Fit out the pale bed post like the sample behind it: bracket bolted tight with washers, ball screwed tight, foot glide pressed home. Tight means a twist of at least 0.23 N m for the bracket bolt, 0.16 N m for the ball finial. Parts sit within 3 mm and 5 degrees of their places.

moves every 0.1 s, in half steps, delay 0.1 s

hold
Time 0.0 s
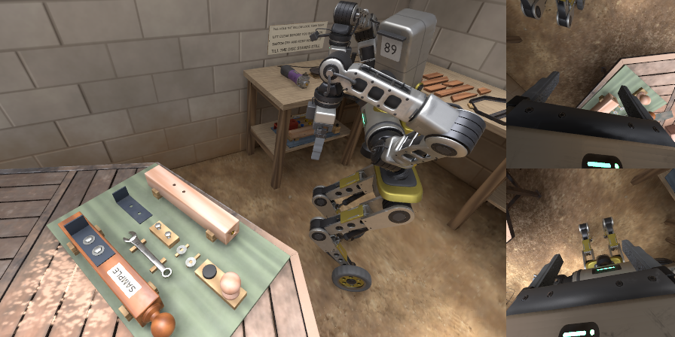C542 R570595472500600500523500597110e611561528 L546609393500600500477500403110e607575360

E496502
E489507
E485509
hold
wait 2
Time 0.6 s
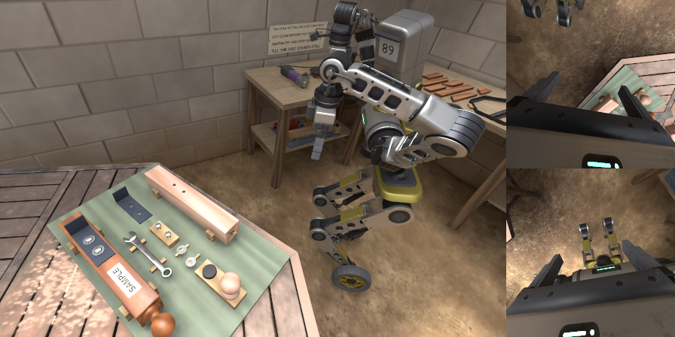C542 R570595472500600500523500597110e611561528 L546609393500600500477500403110e607575360

hold
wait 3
R500498500 L500498500
R500488500e500488500 L500488500e500488500
R500472500e500472500 L500472500e500472500
R500458500e500460500 L500458500e500460500
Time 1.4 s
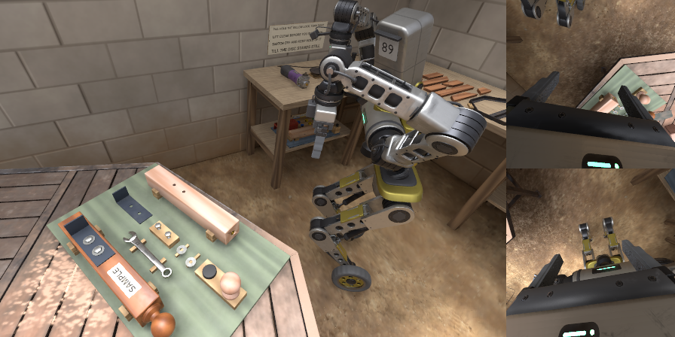C542 R570593472500600500524500597110e611561528 L546607393500600500477500403110e607574361

R500450500e499458497 L500450500e499454502
R500452500e499458497 L500452500e501456503
R500456500e501460498 L500456500e499458502
R500460500e500460500 L500460500e500460500
R500464500e501460503 L500464500e501462498
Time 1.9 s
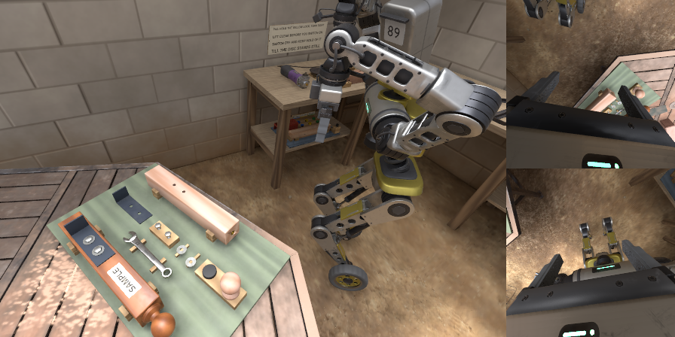C542 R570580472500600500523500597110e611549527 L546594393500600500477500403110e607562361

R500476500e499462506 L500476500e501466494
R500490500e500478504 L500490500
hold
hold
hold
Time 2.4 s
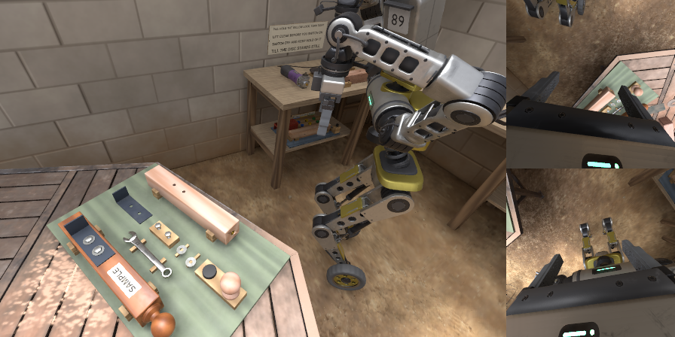C542 R570576472500600500524500597110e611542528 L546590393500600500477500403110e607556360

hold
B500500502
B500500512
B500500528
L501500498 B500500545
B500500556
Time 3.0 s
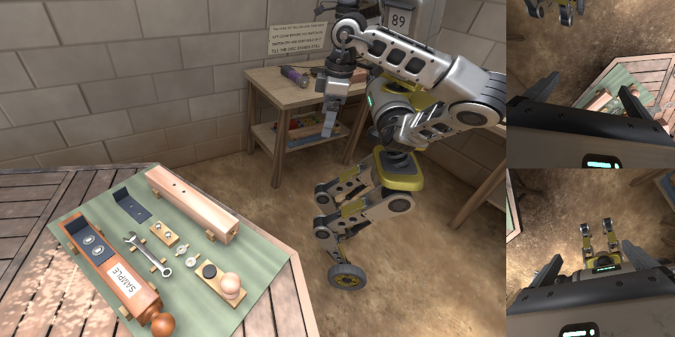C542 R570576469500600500520500598110e608542527 L549590389500600500481500402110e612556359

L501500498 B500500560
B500500557
B500500548
B500500533
B500500515
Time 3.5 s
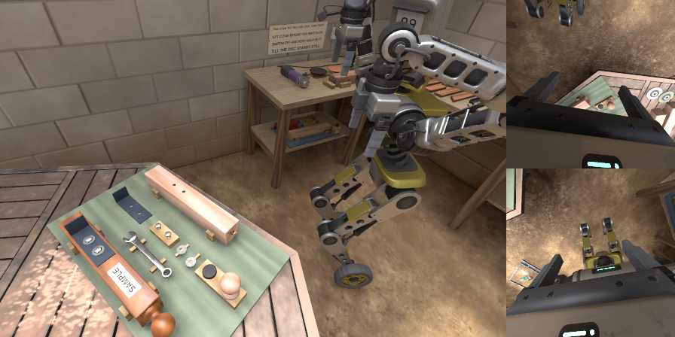C542 R570576454500600500499500600110e596542519 L567590371500600500502500400110e634556355

L497500503 B504500502
B511500498
B520500499
B528500500
L498500499 B536500500
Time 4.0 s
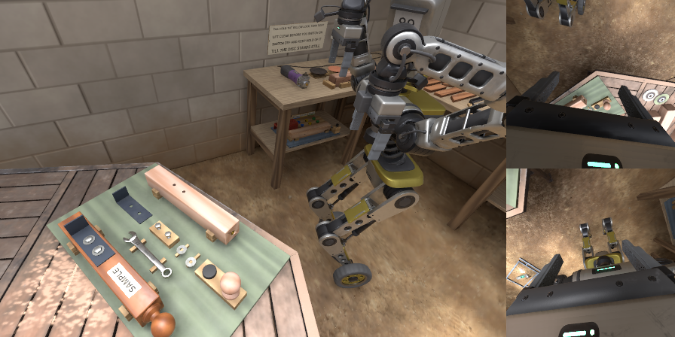C542 R566576452500600500496500600110e590542517 L565590370500600500504500400110e632556355

B543500500
B550500500
B555500500
B560500500
B564500500
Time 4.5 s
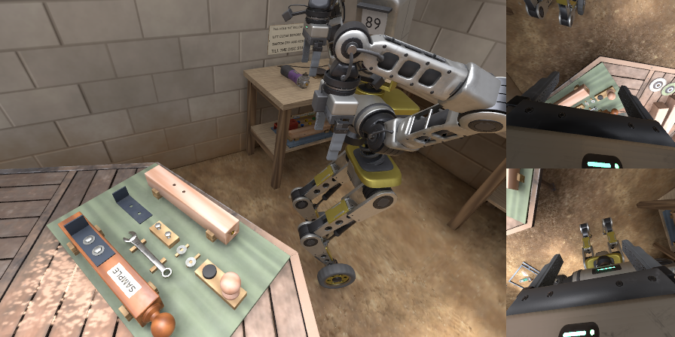C542 R541576451500600500496500600110e565542516 L540590369500600500504500400110e607556354

B566500499
B568500499
B569500500
B568500500
B566500500
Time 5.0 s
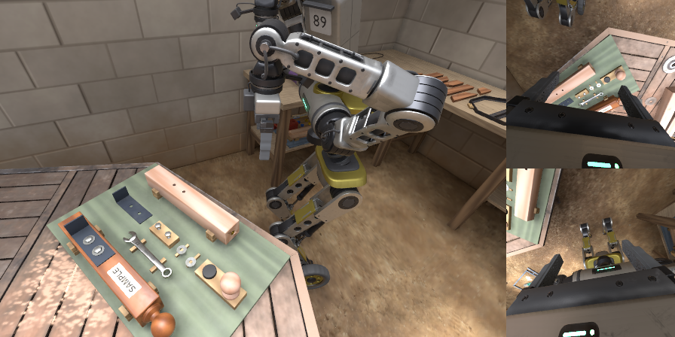C542 R504576450500600500496500600110e528542515 L502590367500600500504500400110e570556353

B564500500
B561500500
B556500499
B550500499
B544500500
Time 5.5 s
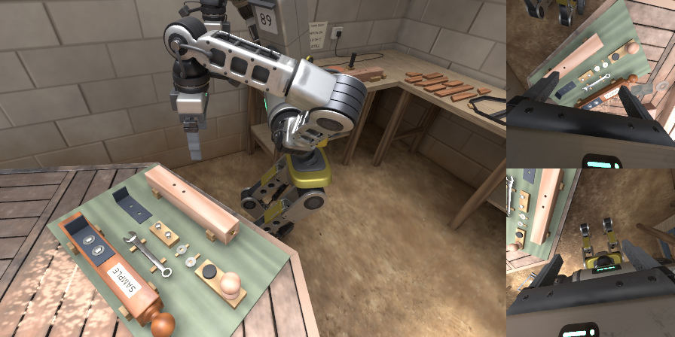C542 R469576449500600500496500600110e493542514 L467590366500600500504500400110e535556352

B537500500
B530500500
B522500500
B513500500
B505500501
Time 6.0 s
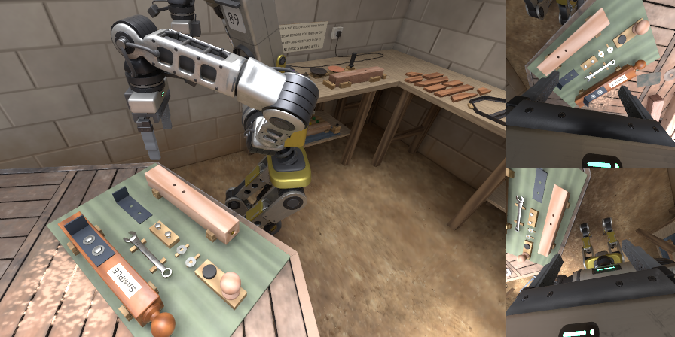C542 R450576448500600500496500600110e474542513 L448590365500600500504500400110e516556351

B501500506
B500500515
B500500525
B500500536
L501500499 B500500545
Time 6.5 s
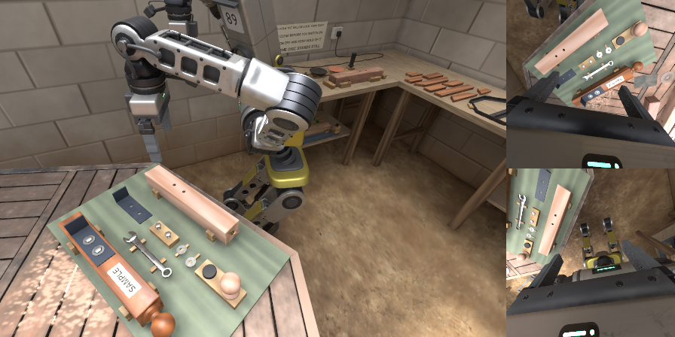C542 R449576445500600500492500600110e470542511 L451590362500600500508500400110e519556351

B500500554
L501500499 B500500561
B500500567
R502500499 B500500572
B500500575
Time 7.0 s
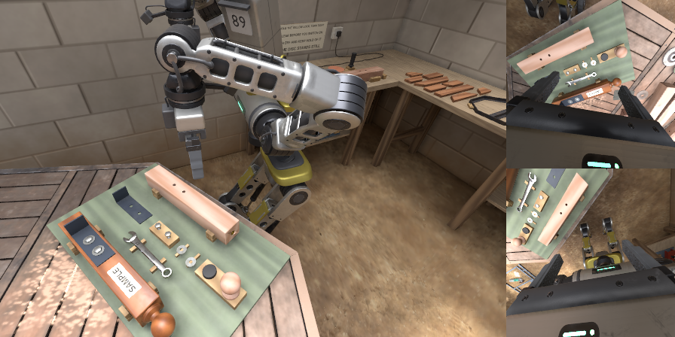C542 R453576431500600500471500596110e460542500 L473590350500600500529500404110e542556353

B500500577
B500500578
B500500576
B500500573
B500500569
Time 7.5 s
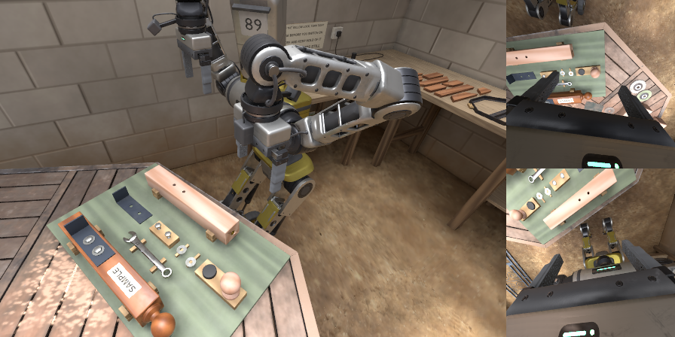C542 R464576413500600500444500583110e450542481 L506590342500600500556500417110e571556365

B500500564
B500500557
B500500549
B500500540
R498500500 B500500531
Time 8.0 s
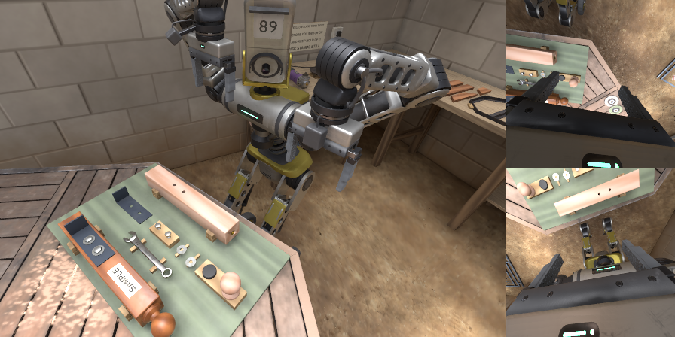C542 R476576402500600500426500568110e447542464 L534590342500600500574500432110e592556380

L498500500 B500500520
B500500509
L498500500
hold
hold
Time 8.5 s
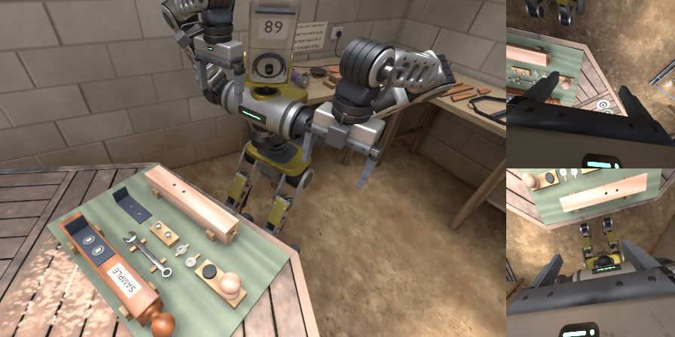C542 R480576399500600500422500563110e446542459 L541590344500600500578500437110e596556385

hold
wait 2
L502502498498504498500
L506504494496508498500
L508504492494510496500
L510506490492512494500e502496508
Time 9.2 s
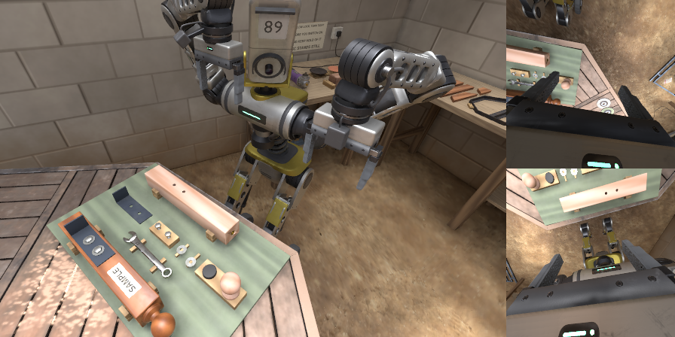C542 R480576399500600500422500563110e446542459 L542590343501600498576498434110e597556385

L512508488490516492500e502496512
L514508486488520490500e504500510
L516506484486524488500e504500508
L518506482486526486500e506500510
L520506480484530484500e506500510
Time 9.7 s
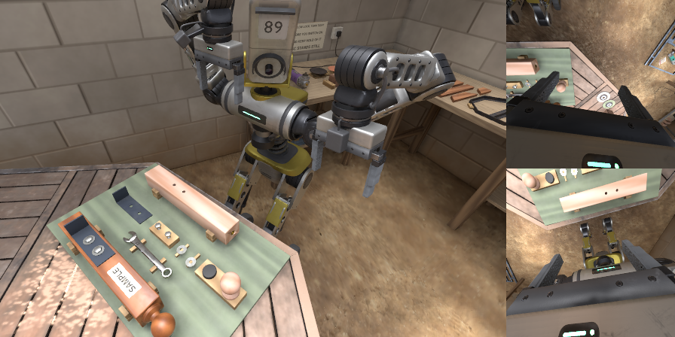C542 R480576399500600500422500563110e446542459 L546592339509599486561483423110e598556387

L522506476484532482500e508500512
L526504476484536478500e508500514
L526504474482540474500e508502514
L526500474482542470500e508502514
L526498472484544466500e508502514
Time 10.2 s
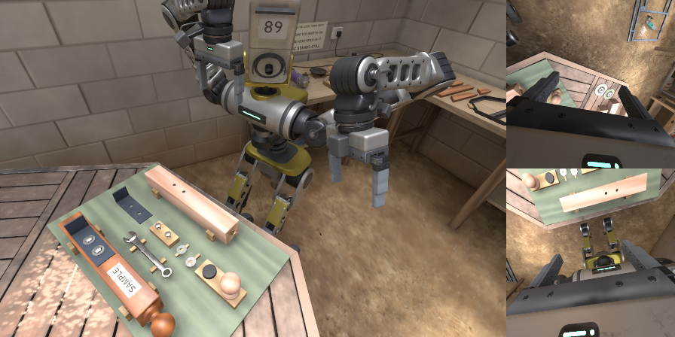C542 R480576399500600500422500563110e446542459 L552593332520591465526461412110e600556390

L526494472484546462500e510502516
L526492472484550458500e512504518
L524486472484552454500e512504518
L520482470484552450500e512506518
L516478470484552446500e514508518
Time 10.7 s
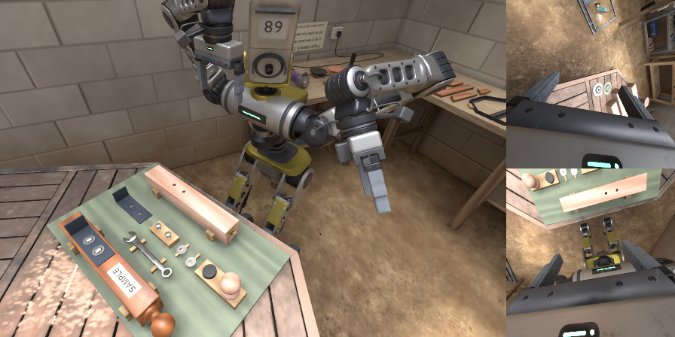C542 R480576399500600500422500563110e446542459 L559591324531573440466449421110e603557395

L510474470484554440500e516510516
L500468468480556438500e518514514
L488462466476558436500e522522512
L476454464472560434500e526528506
L460444466466560434500e530534498
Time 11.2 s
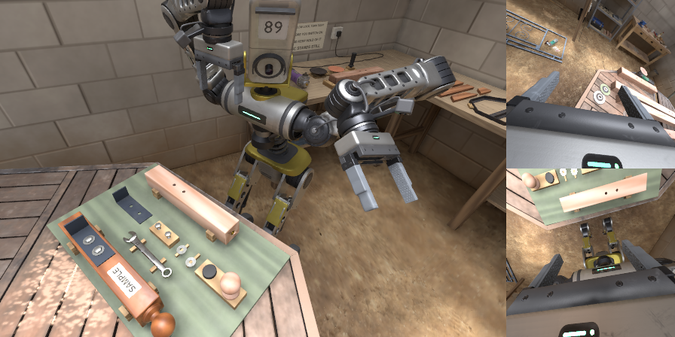C542 R480576399500600500422500563110e446542459 L559582315525541412410476464110e608561399

L446436472460558440500e530542490
L434428478454556448500e530550480
L426422488448554452500e528556472
L422418502444550456500e526560464
L420418516438548460500e520564458
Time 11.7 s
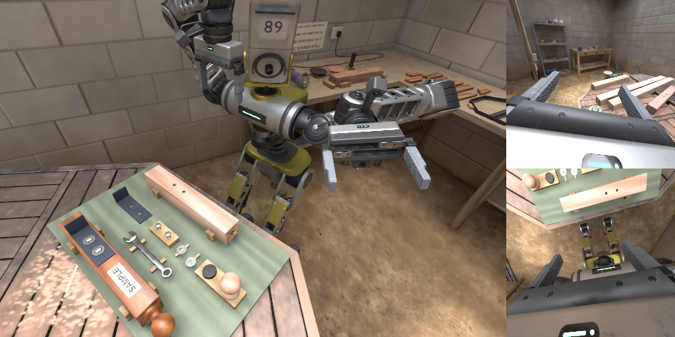C542 R480576399500600500422500563110e446542459 L542563309483495402404524516110e615573395

L420422532434544462500e516568452
L422430548432540462500e508568448
L424440560428536462500e500566446
L426454570424530462500e492564444
L428470578422524462500e486560444
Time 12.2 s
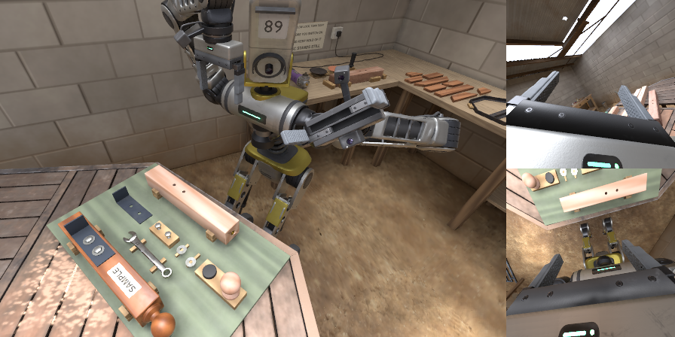C542 R480576399500600500422500563110e446542460 L520544322440455434430569517110e618590382

L431486582420520462500e478558442
L430504578420518462500
L428522570422516462500
L422542558428516462500
L414562539440518462500
